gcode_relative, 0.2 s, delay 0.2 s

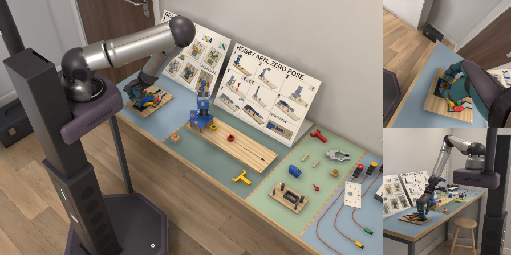R 348 119 60, -1 0 -100, 10 99 -1, 24, tips 15 27 124, 24 66 125, 7 66 125, -10 40 66, -21 39 60. Base. Camera -446 -994 1248, 50 49 -72, 67 -74 -3

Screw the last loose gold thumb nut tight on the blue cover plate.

G91 G1 X0.5 Y0.5 Z-0.1 A-0.3 B0.0 C20.0 S23.7
